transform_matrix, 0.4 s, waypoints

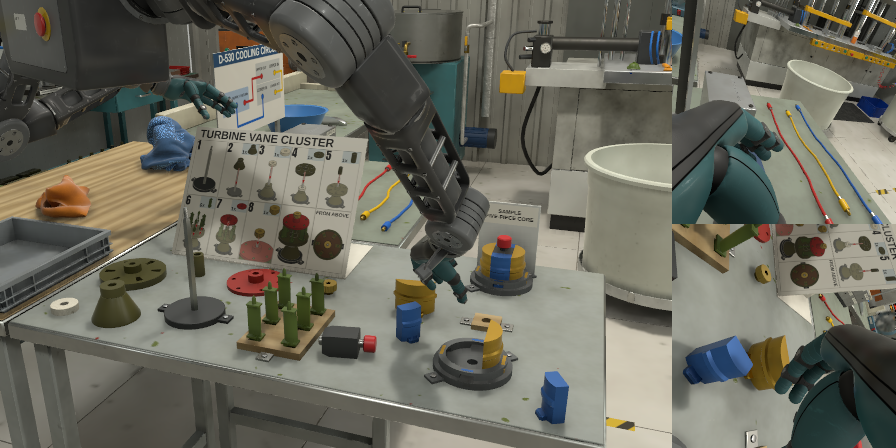R 356 -470 101, 50 -7 -87, 18 98 3, 52, tips 15 13 125, 23 80 125, 6 80 126, -10 40 66. L 426 311 287, 33 -72 -61, -91 -41 -1, 96, tips 15 12 123, 21 -106 124, 4 -106 125, -13 -107 122. Camera -445 -1099 580, 62 70 -34, 75 -67 -1
right matrix: -0.848 0.184 0.497 0.356 0.174 0.983 -0.066 -0.470 -0.500 0.031 -0.866 0.101; gripper: 0.052; thumb: 0.015 0.013 0.125; index: 0.023 0.080 0.125; middle: 0.006 0.080 0.126; ring: -0.010 0.040 0.066
left matrix: 0.238 -0.913 0.330 0.426 -0.559 -0.407 -0.723 0.311 0.794 -0.012 -0.607 0.287; gripper: 0.096; thumb: 0.015 0.012 0.123; index: 0.021 -0.106 0.124; middle: 0.004 -0.106 0.125; ring: -0.013 -0.107 0.122

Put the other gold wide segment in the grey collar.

right matrix: -0.685 0.605 0.406 0.379 0.516 0.797 -0.316 -0.398 -0.514 -0.007 -0.857 0.100; ring: -0.010 0.040 0.065
left matrix: 0.239 -0.913 0.331 0.426 -0.558 -0.408 -0.723 0.311 0.795 -0.012 -0.607 0.287
